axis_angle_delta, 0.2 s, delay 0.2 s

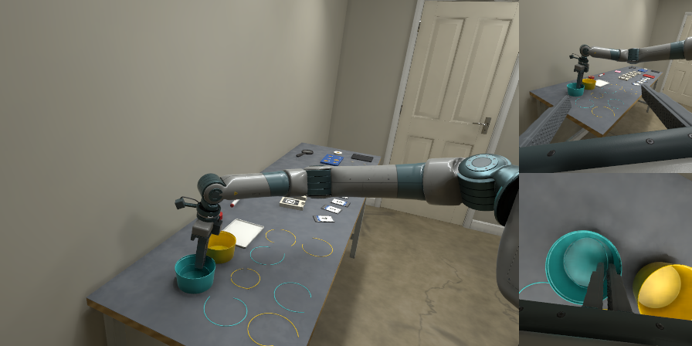R 693 -578 47, 12 -6 -99, -43 -90 0, 7. L 620 54 277, -16 -98 -7, -95 14 27, 128. Camera 804 286 685, -29 -89 -36, -96 29 6

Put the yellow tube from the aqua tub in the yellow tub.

right position: -0.1 0.0 2.7; rotation: -0.56 -0.81 -0.18 0.1; gripper: 0.9
left position: 0.0 0.0 0.0; rotation: -0.62 -0.78 0.07 0.1
